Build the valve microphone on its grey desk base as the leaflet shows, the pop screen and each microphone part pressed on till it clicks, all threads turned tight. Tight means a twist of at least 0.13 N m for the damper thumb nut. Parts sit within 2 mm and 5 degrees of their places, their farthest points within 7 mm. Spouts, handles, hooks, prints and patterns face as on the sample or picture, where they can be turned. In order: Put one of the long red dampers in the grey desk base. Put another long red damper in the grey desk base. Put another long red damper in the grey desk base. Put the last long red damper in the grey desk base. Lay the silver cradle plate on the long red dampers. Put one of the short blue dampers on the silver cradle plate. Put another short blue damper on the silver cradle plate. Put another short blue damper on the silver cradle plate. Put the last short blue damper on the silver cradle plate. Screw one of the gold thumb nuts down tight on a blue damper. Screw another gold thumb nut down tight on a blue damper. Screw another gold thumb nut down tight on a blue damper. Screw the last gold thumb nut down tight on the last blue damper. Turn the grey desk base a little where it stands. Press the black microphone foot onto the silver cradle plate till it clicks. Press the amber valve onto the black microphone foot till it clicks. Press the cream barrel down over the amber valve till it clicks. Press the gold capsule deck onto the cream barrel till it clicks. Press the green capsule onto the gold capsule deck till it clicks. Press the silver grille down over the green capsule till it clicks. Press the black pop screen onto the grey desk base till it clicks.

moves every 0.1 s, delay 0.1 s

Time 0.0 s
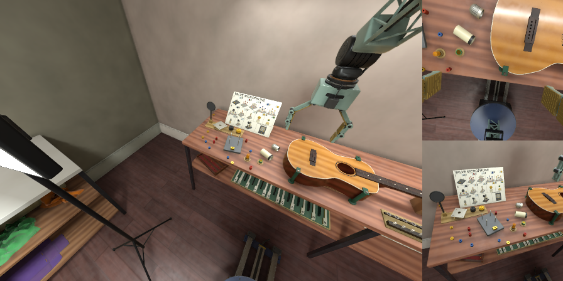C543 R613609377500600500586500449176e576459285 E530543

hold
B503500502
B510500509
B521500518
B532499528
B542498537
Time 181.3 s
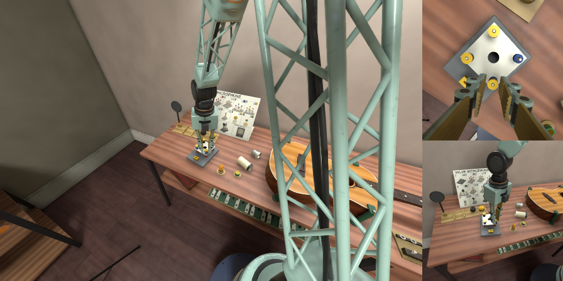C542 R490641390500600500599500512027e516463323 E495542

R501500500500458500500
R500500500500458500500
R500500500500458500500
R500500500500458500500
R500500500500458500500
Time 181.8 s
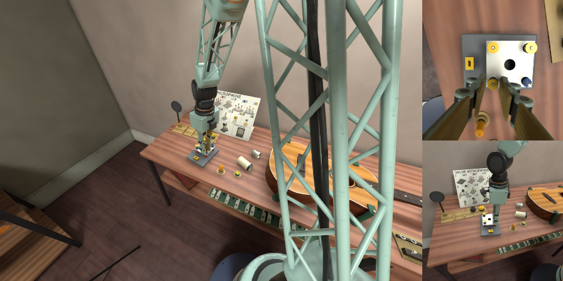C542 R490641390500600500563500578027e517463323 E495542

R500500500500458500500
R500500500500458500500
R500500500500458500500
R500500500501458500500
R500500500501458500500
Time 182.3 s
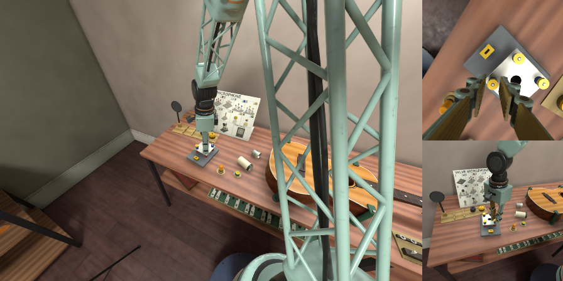C542 R490641390500600500491500600027e517463323 E495542

R500500500500458500500
R500500501500458500500
R500500501500458500500
R500500500500458500500
R500500500500458500500
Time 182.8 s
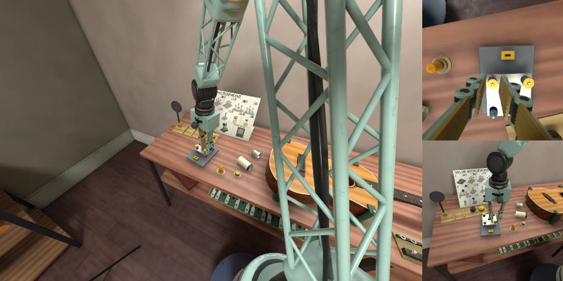C542 R490641390500600500424500565027e517463323 E495542

R500500500500458500500
R500500500500458500500
R500500500500458500500
R500500500500468500500
R500500500500485500500
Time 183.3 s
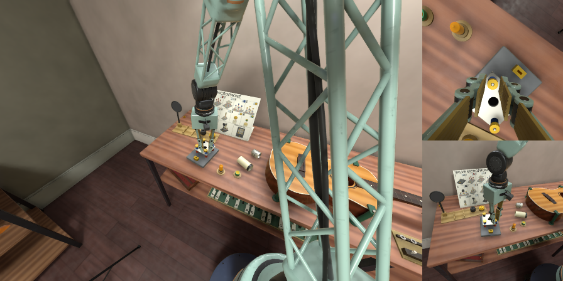C542 R490641390500600500400500494027e516463323 E495542

hold
hold
R500500500500500500473
hold
R500500500500501500500
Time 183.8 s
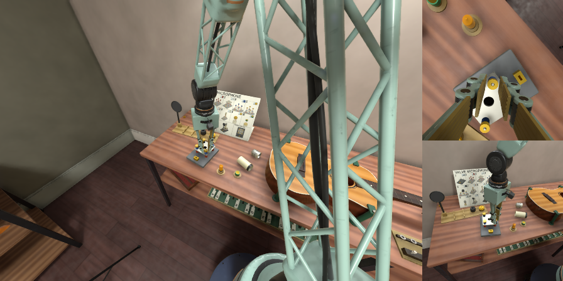C542 R490641390500600500402500481021e516463323 E495542

R500500500500504500500
R500500500500518500500
R500500500500533500500
R500500500500541500500
R500500500500542500500
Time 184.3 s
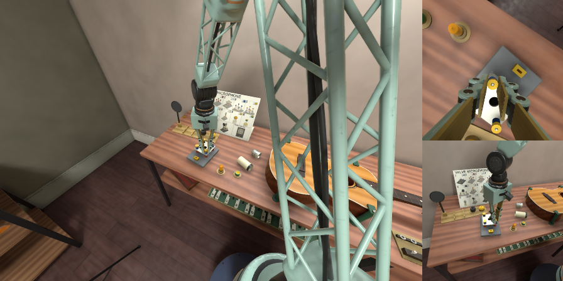C542 R490641390500600500401500513019e516463323 E495542

R500500500500542500500
R500500500500542500500
R500500500500542500500
R500500500500542500500
R500500500500543500500
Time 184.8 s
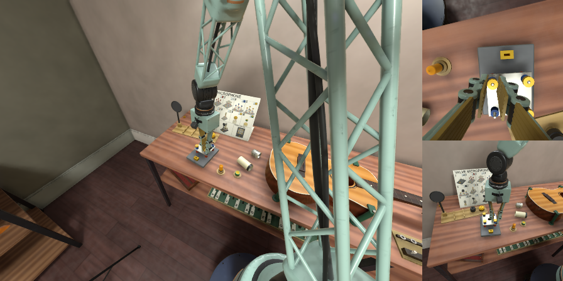C542 R490641390500600500438500578019e517463323 E495542

R500500500500542500500
R500500500500542500500
R499500500500542500500
R499500500500542500500
R500500500500542500500
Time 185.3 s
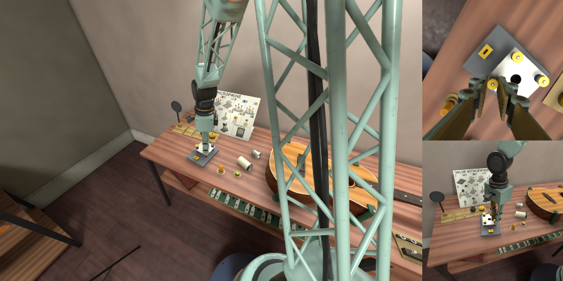C542 R490641390500600500510500599019e516463323 E495542

R500500500500542500500
R500500500500542500500
R499500500500542500500
R499500500500542500500
R500500500500542500500
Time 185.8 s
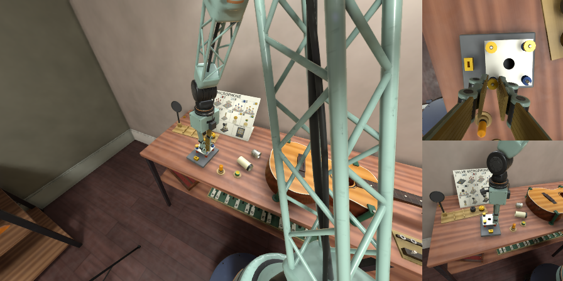C542 R490641390500600500577500564019e516463323 E495542

R500500500500542500500
R500500500500542500500
R500500500500542500500
R500500500500543500500
R500500500500543500500
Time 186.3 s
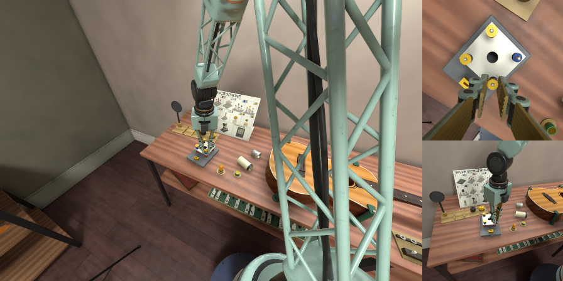C542 R490641390500600500600500493019e516463323 E495542

R500500500500542500500
R500500500500542500500
R500500500500542500500
R500500500500542500500
R500500500500542500500
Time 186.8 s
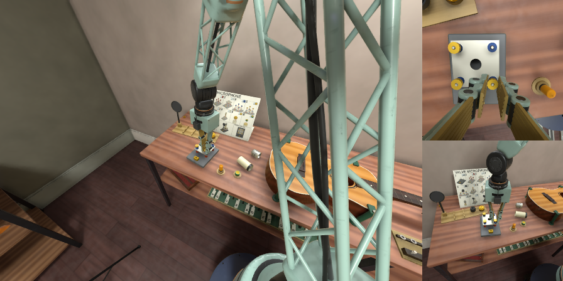C542 R490641390500600500560500420019e516463323 E495542

R500500500500542500500
R500500500500542500500
R500500500500542500500
R500500500500542500500
R500500500500542500500
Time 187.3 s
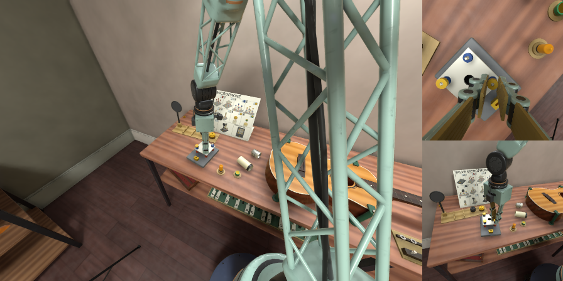C542 R490641390500600500496500400019e516463323 E495542

R500500500500542500500
R500500500500543500500
R500500500500542500500
R500500500500542500500
R500500500500532500500
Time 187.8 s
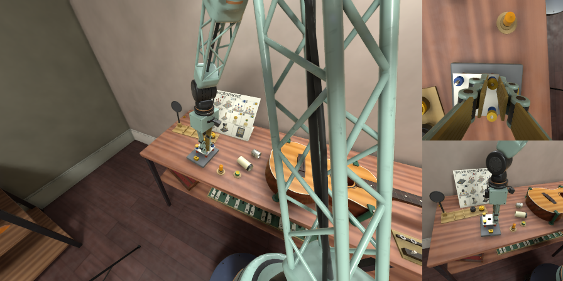C542 R490641390500600500422500437019e516463323 E495542

R500500500500515500500
hold
hold
R500500500500500500510
R500500500500500500508
hold
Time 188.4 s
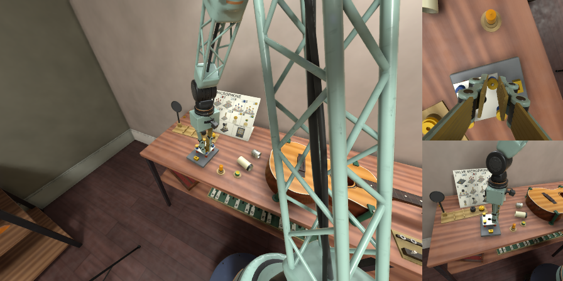C542 R490641390500600500415500448021e516463323 E495542

R500499500500496500500
R500499500500482500500
R500500500500467500500
R500501500500459500500
R500500500500457500500
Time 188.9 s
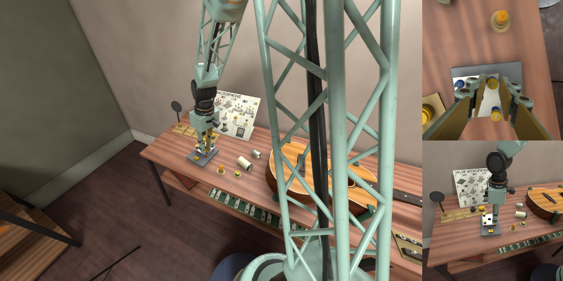C542 R490641390500600500430500429027e516463323 E495542

R500500500500457500500
R500500500500458500500
R500500500500458500500
R500500499500457500500
R500500499500458500500
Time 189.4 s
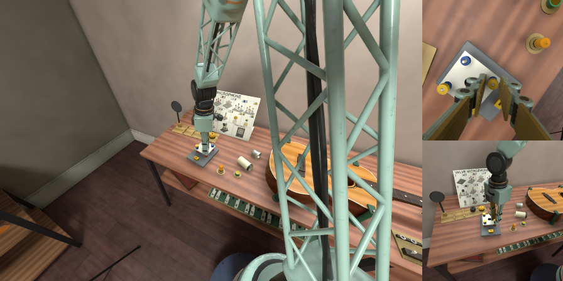C542 R490641390500600500500500400027e516463323 E495542

R500500500500458500500
R500500500500458500500
R500500500500457500500
R500500500500457500500
R500500500500458500500
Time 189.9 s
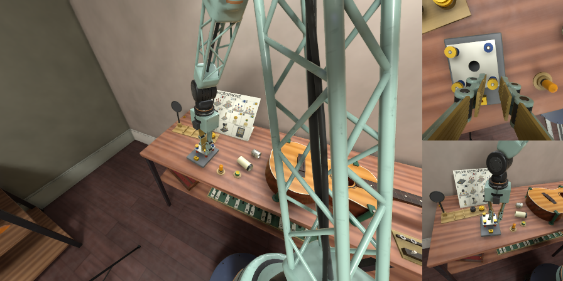C542 R490641390500600500570500429027e516463323 E495542

R500500500500458500500
R500500500500458500500
R500500500500458500500
R500500500500458500500
R500500500500457500500
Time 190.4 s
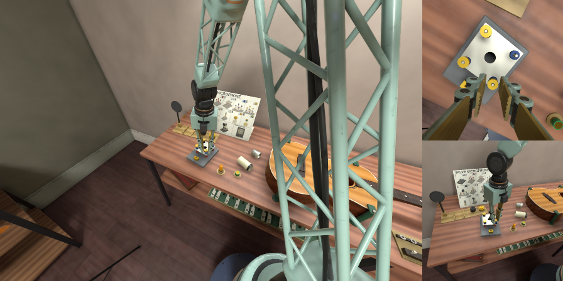C542 R490641390500600500600500498027e516463323 E495542

R500500500500457500500
R500500500500458500500
R500500500500458500500
R500500500500458500500
R500500500500458500500
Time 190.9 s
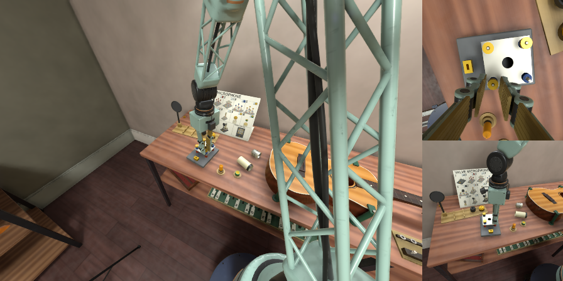C542 R490641390500600500573500569027e516463323 E495542

R501500500500457500500
R501500501500458500500
R500500501500458500500
R500500500500458500500
R500500499501457500500
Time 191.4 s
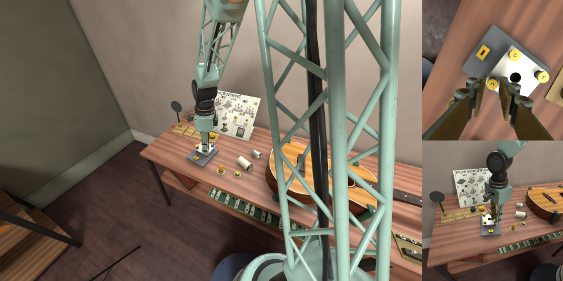C542 R490641390500600500496500600027e516463323 E495542

R500500500501457500500
R500500500500458500500
R500500501500459500500
R500500500500472500500
R500500500500488500500
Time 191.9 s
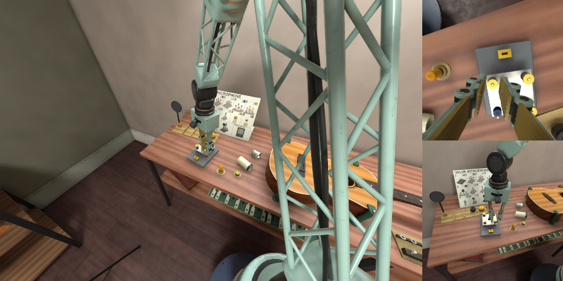C542 R490641390500600500429500570027e516463323 E495542

R500500500
hold
R500500500500500500473
R500501500
R500502500500501500500
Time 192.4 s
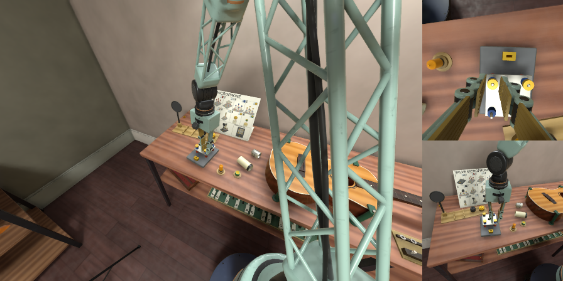C542 R490641390500600500425500566027e516463323 E495542

R500502500
R500502500500502500500
R500502500500514500500
R500502500500530500500
R500502500500540500500
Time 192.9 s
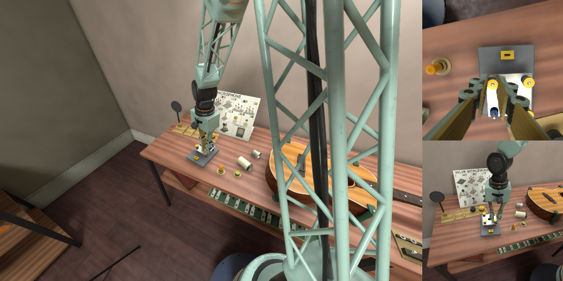C542 R490641390500600500435500576018e516463323 E495542

R500502500500543500500
R500502500500543500500
R500502500500542500500
R500502500500542500500
R500502500500543500500
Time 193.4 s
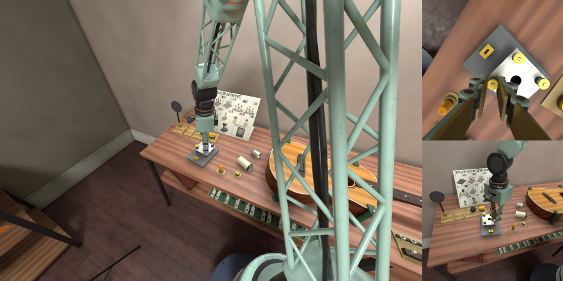C542 R490642390500600500506500600018e516463323 E495542

R500501500500543500500
R500501500500543500500
R500501500500543500500
R500501500500542500500
R500501500500542500500
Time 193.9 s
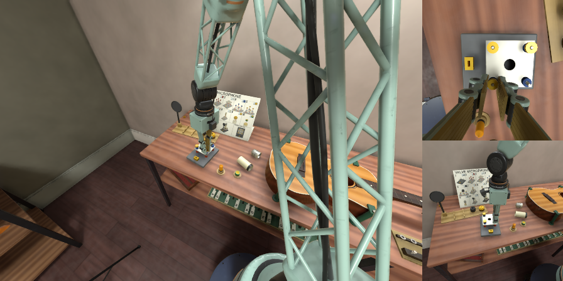C542 R490642390500600500574500567018e516463323 E495542

R500501500500543500500
R500501500500542500500
R500501500500542500500
R500501500500542500500
R500501500500542500500
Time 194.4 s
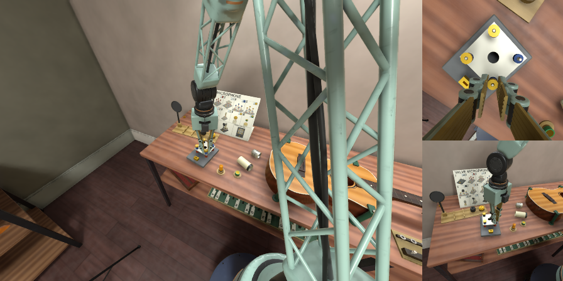C542 R490642390500600500600500497018e516463323 E495542

R500501500500542500500
R500501500500542500500
R500501500500542500500
R500501500500542500500
R500501500500542500500
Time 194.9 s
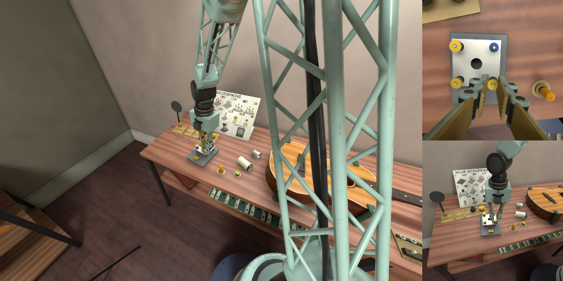C542 R490642390500600500570500428017e516463323 E495542

R500501500500542500500
R500501500500542500500
R500501500500542500500
R500501500500542500500
R500501500500542500500
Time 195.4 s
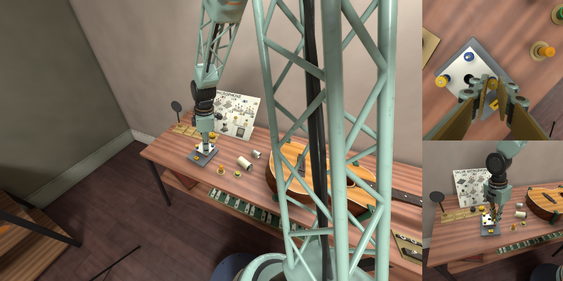C542 R490642390500600500501500400017e516463324 E495542

R500501500500540500500
R500501500500529500500
R500501500500516500500
R500501500500507500500
R500501500500503500500
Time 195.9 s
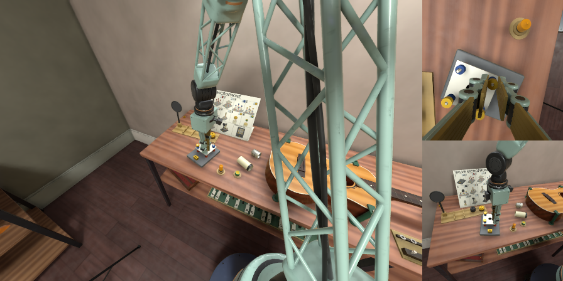C542 R490642390500600499453500412017e516463324 E495542

hold
hold
R500501500500501500516
hold
hold
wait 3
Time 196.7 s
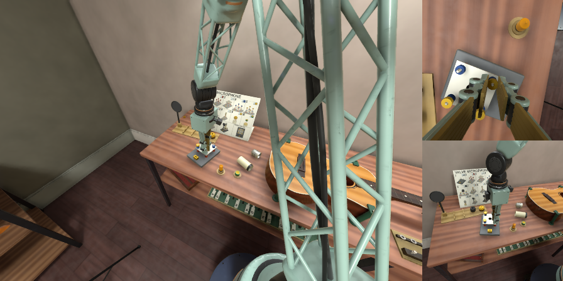C542 R490642390500600500451500413018e516463324 E495542

hold
hold
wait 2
R500491500
R500481502500499500500
R502472511501493500500
